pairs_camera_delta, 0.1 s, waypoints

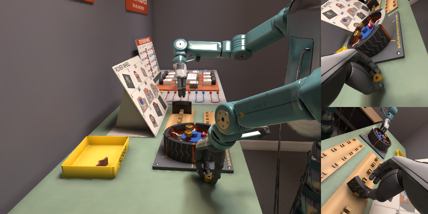R 98 -62 1276, 2 96 27, -14 27 -95, 24, tips 15 27 125, 24 66 125, 7 66 125. L 129 182 740, 2 96 27, 45 23 -86, 20, tips 15 -29 124, 24 -64 126, 7 -64 125. Base. Camera 387, -2 -96 -27

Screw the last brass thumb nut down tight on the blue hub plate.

R: position x=+0 y=+0 z=+0 grip=-1 thumb thumb_x=+0 thumb_y=+0 thumb_z=+0 index index_x=+0 index_y=+0 index_z=+0 middle middle_x=+0 middle_y=+0 middle_z=+0 | L: position x=+0 y=+0 z=+0 rotation rx=+0.3 ry=+0.7 rz=+0.3 grip=-11 thumb thumb_x=+1 thumb_y=-12 thumb_z=-4 index index_x=-1 index_y=+5 index_z=-2 middle middle_x=-1 middle_y=+4 middle_z=-2 | base forward=+0 left=+0 turn_left=+0.0
